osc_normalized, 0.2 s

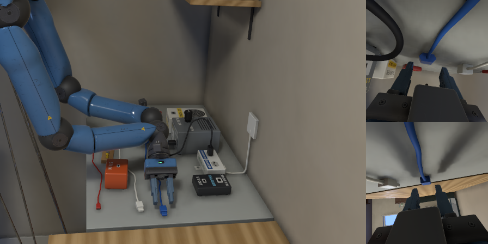R 484 -270 39, 0 -79 -61, 100 0 0, 36. L 479 187 39, 0 79 -61, -100 0 0, 58. Base. Camera 274 -1398 782, 20 90 -39, 98 -19 7

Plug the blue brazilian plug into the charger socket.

[0.003, -0.001, -0.090, 0.000, 0.000, 0.000, 0.24, -0.002, 0.000, -0.092, 0.005, -0.013, 0.001, -0.22, 0.000, 0.000, 0.000]
